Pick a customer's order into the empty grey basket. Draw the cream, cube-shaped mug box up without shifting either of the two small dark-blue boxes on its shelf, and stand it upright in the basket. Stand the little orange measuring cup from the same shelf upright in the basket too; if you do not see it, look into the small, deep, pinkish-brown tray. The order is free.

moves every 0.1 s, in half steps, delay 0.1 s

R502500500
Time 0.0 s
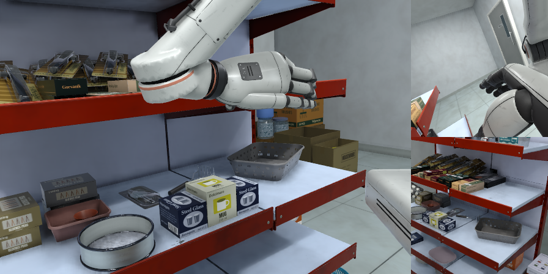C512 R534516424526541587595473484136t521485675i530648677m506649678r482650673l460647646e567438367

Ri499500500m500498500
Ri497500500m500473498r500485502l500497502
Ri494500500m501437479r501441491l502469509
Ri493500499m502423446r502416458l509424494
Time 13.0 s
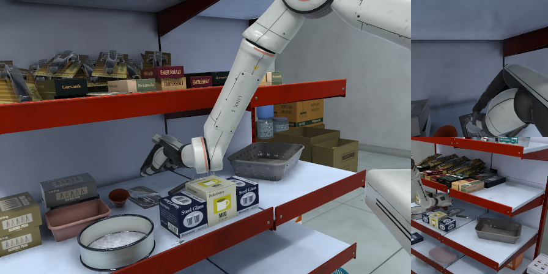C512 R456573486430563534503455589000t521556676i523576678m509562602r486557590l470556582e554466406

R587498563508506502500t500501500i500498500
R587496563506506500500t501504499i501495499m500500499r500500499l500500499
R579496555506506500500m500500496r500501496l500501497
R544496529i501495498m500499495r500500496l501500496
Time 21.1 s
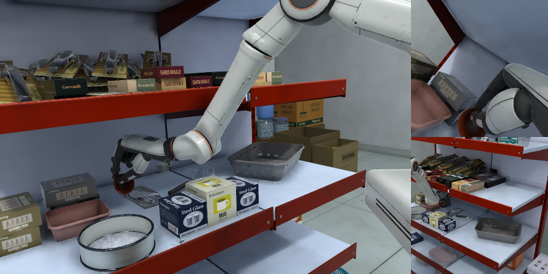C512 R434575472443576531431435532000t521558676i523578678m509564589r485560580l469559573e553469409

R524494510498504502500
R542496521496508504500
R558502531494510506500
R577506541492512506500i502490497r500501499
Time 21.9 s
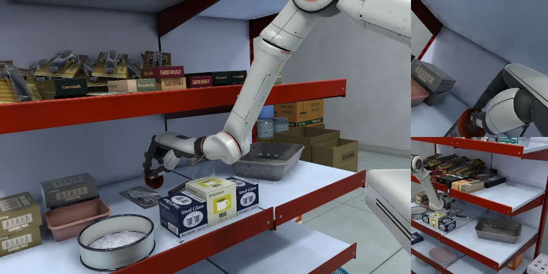C512 R460576485442574532442434547000t522558676i524577678m509564589r486561579l469559572e563464417

R593502555490518508500
R591500555490518506500
R591496559490518506500
R589492557492518508500
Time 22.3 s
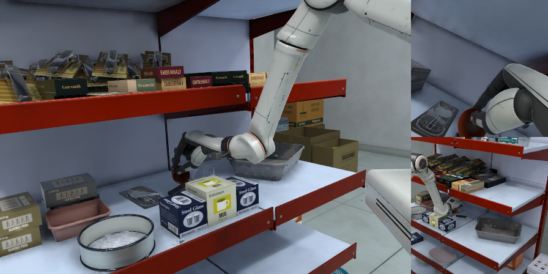C512 R480576498441573534453435559000t522558676i524578678m510564589r486561579l469559572e571462422

R585490553492516508500
R573486549494516508500
R567486545494516506500
R565486541494514506500
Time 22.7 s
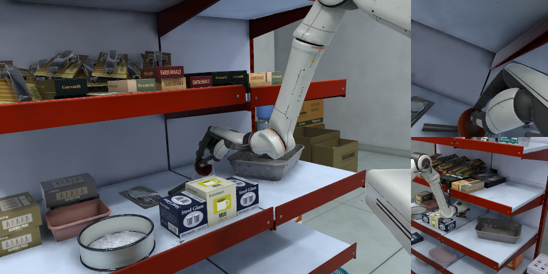C512 R498574509441572537465436568000t522558676i524578678m510564589r486561579l469559572e579459426

R569484545494514506500
R577480551492518506500
R583476557492520508500
R585478557492522508500
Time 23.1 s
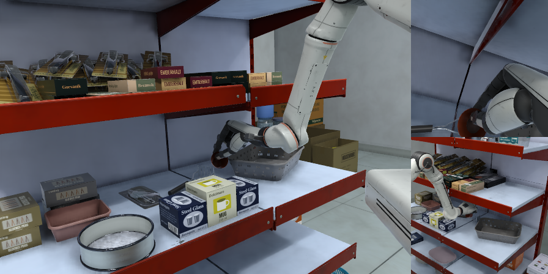C512 R511572518442571540475438574000t522558676i524578678m509564589r486561579l469559572e585457428

R581484555490522508500
R571492549490520508500
R563498543490518506500
R558508539488520506500
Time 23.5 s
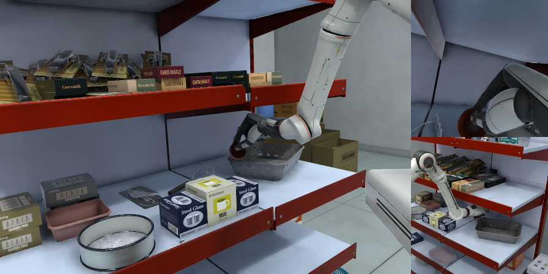C512 R529569531443570543491443581000t522558676i524578678m510564589r486561579l469559572e592455430

R556514535486520506500
R550522529484518504500
R544524525482518504500
R532530518480516504500
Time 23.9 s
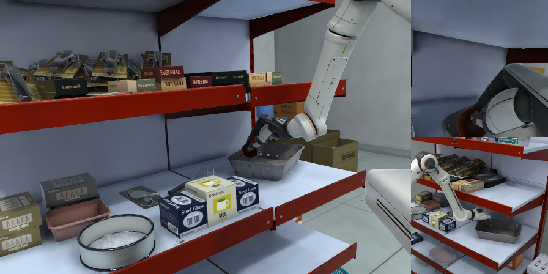C512 R541572539446572543505452588000t521558676i524578678m510564589r486561579l469559572e596456433

R526536514478514502500
R520536510476512500500
R516536506474510498500
R510534506474508496500
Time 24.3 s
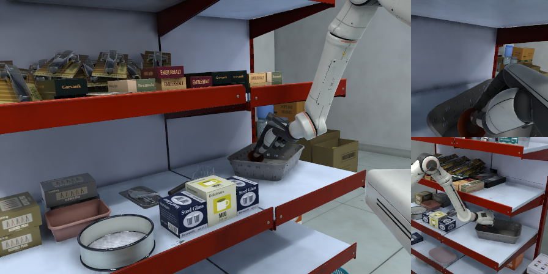C512 R547582543448578534517470594000t522558676i524578678m510564589r486561579l469559572e597459435

R508534508476506494500
R506530510484504496500
R506528512488502496500
R506522514
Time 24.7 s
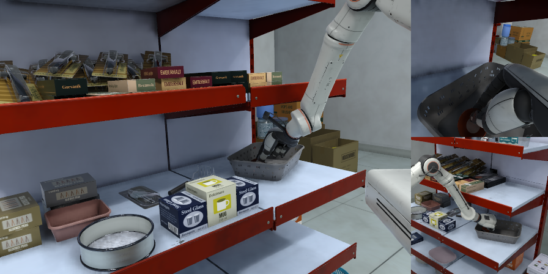C512 R549590544451584523520485597000t522559676i524578678m510564589r486561579l469559572e597462437

R506518512498500498500
R504510504
Rt500508498
hold
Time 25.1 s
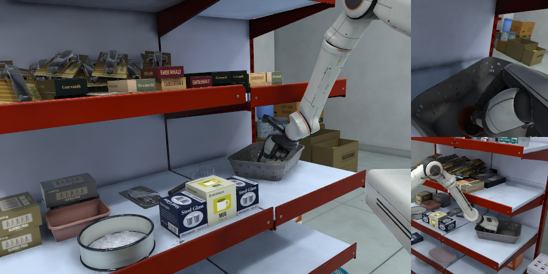C512 R550594547452585521520487597000t523559676i523579679m510564589r486561579l469559572e597465439

R502500498
Rt500506498i501491497
Rt500502499i500497499
Rt500499500i500501500
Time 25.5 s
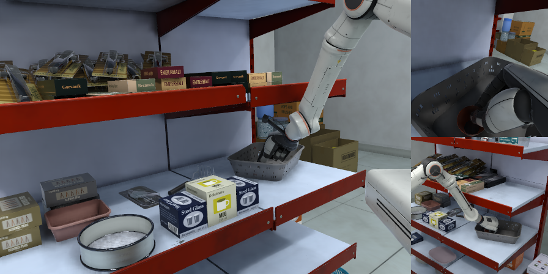C512 R550594547452585521520487597000t523559676i523579679m510564589r486561579l469559572e597465439

Rt500498500i500501500
Rt499498500i500501500
Rt500497500i500501500
Rt499493500i499505499m500499502r500499502l500499502
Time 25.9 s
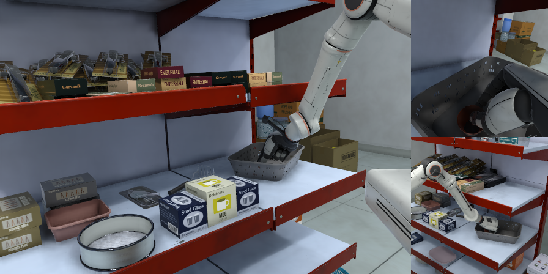C512 R550594547452585521520487597000t523556676i523582679m510564589r486561579l469559572e597465439

Rt499489500i499507499m500501505
Rt499492500i499504499m499500507r500497508l501497507
Rm500496508r500498505l501499504
R502494498i500499500m499498509r500496506l502497505
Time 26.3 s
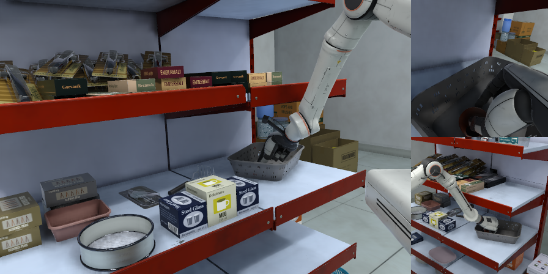C512 R550594547452585521520487597007t522547676i522587678m509564595r486558585l469557577e597465439

R502486500504500502500r500498505l501498504
R502476502510500502500m500502505r500498504l501498504
R502468502516498504500m500500503r500500503
R502462498520498504500r500501502l500501502
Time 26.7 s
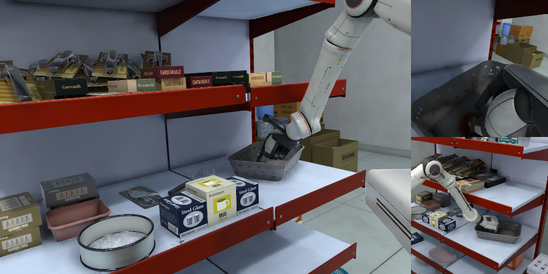C512 R550589547451583527519481596006t522547676i522587678m509562604r486556591l470554582e597463438

R504458492522498504500r500501502
R502454486524496504500r500501502l500501502
R502458476524494504500
R500464468520492504500
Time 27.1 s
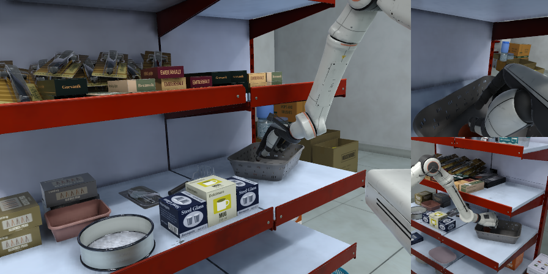C512 R550580545448576539517464592006t522547676i522587678m509561605r486557593l469555584e598459436

R493472454514490504500
R487474444510490504500
R479480432504490504500
R473488428496490504500
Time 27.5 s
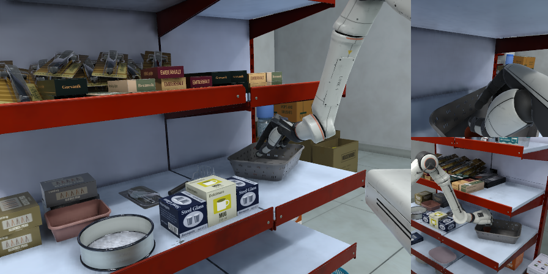C512 R547575534444572542512458590006t522547676i522587678m509561605r486557594l469555585e598454432

R473496434492490502500
R479500448492492502500
R490500468
hold
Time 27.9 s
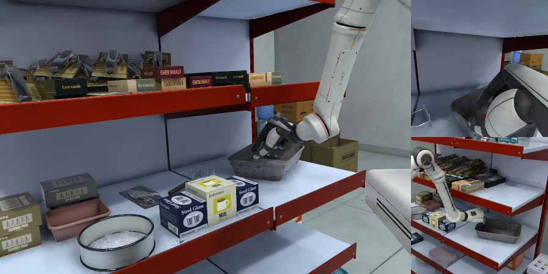C512 R542574523442573536508462592006t522547676i522586678m509561605r486557594l469555585e597450428

hold
hold
Rt500498501i499503501m500500502
Rt499485503i500518503m499498513r499500504l501499501
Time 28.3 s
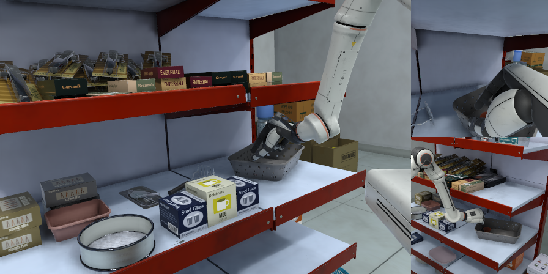C512 R542575522441573535508462592006t522547676i522587678m509561605r486557594l469555585e597450428

Rt499464504i501536504m498515545r499503537l502495518
Rt500450500i505548500m496555566r496538571l499513553
Rt501456496i505540496m498584554r492580570l491556566
Rt501472495i506525495m499570525r496586538l487587542
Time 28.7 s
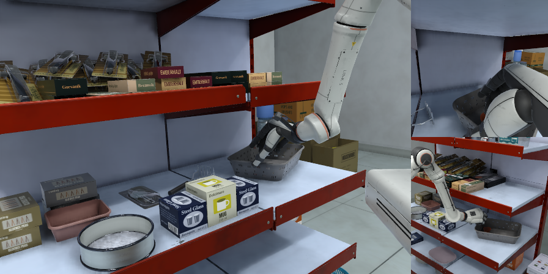C512 R542575522441573535508462592106t521497679i526637680m505612675r481593666l468569641e597450428

Rm500534504r501546509l492575507
Rm500511499r503519498l499532494
Rm500504499r502509498l501514493
R496494488498498498500t500504501i501500500m500501499r500503498l500503498
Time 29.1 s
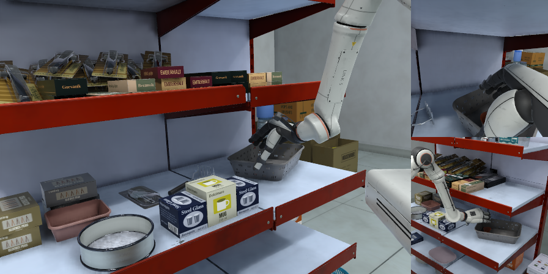C512 R542575522441573535508462592136t522485675i529646678m505648678r482646673l461641649e597450428

R486488470496494498500t500510503i500497501m500497500
R477484450494490496500t500503501i500498500m500496500r500497500
R471482432492486494500
R465478418492482494500
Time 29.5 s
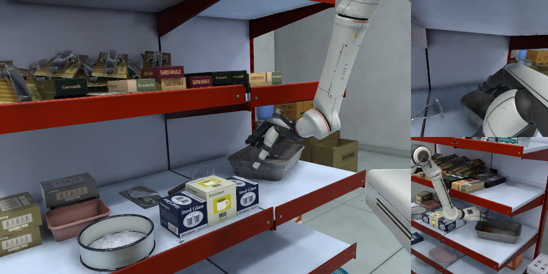C512 R537572512441576528500466594131t522490677i529639680m506645678r482645673l461639650e596445422

R465480412492482494500
R463484410490480494500
R463488412492480492500
R463492414492478492500
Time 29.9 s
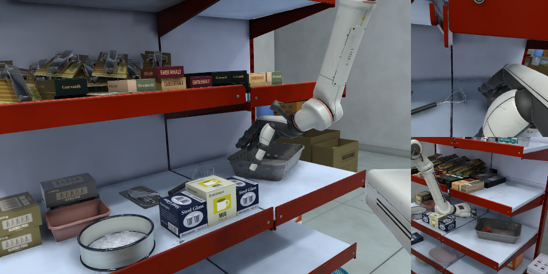C512 R529569493443581515486472595131t522489676i529638680m506645678r482645673l461639650e596437412

R459494415494478492500
R455496421494478490500
R451498423496476490500
R455500433498478492500
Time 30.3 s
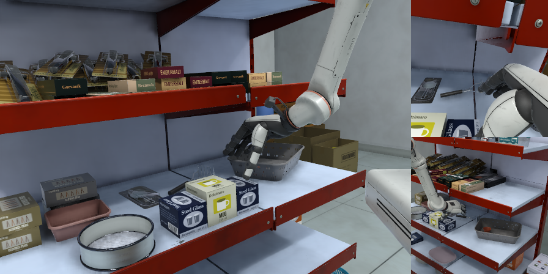C512 R519569474448585503469477592131t522489676i529638680m506645678r482645673l461639650e595433404

R457502445498482492500
R455504451498482492500
R451504453500482494500
R451506457502482494500
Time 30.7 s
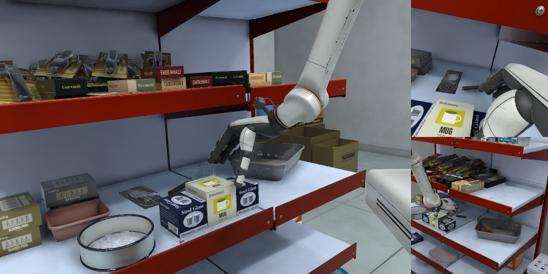C512 R511570464452588496457480588131t522489676i529638680m506645678r482645673l461639650e592433400

R454510463502484494500
R466508474502488496500
R486502488
hold
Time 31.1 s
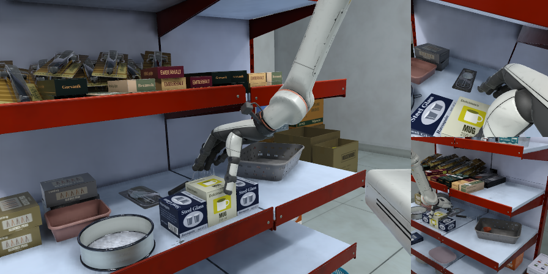C512 R502572457457590493447481583131t522489676i529638680m506645678r482645673l461639650e587434399

hold
hold
R490508492500496500500
R478516484502492498500
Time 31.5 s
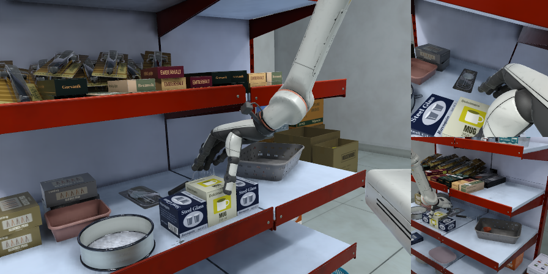C512 R501573457457590493446481582131t522489676i529638680m505645678r482645673l461639650e587435400

R474526484502492498500
R480530488502494498500
R490534494
R496534498500498500500t500503500m500497500r500497500l499503499
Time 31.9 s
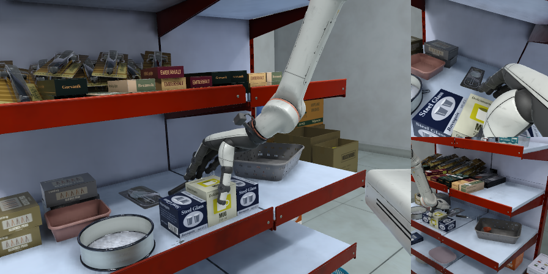C512 R497580454459591492442481579131t522489676i529638680m505645678r482645673l461639650e581439403

R500530498i500504498
R502522498
R502510498
Rt500502500i501510497r500498500l500499501
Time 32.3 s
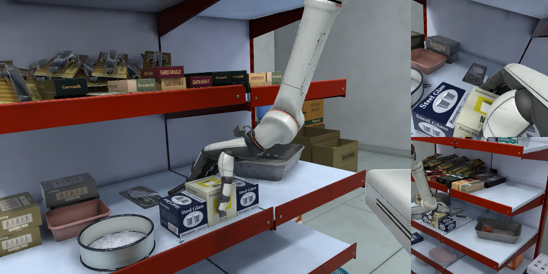C512 R496585454459591491441481579126t522492676i529636680m506642678r482642673l460642649e578442405

Rt499500500i500499499r500499500l501500500
Rt500503500i501510497m500497500r500497500l500499500
R502498500t500506500m500495500r500495500l500497502
Rm500495500r500495500l500498501
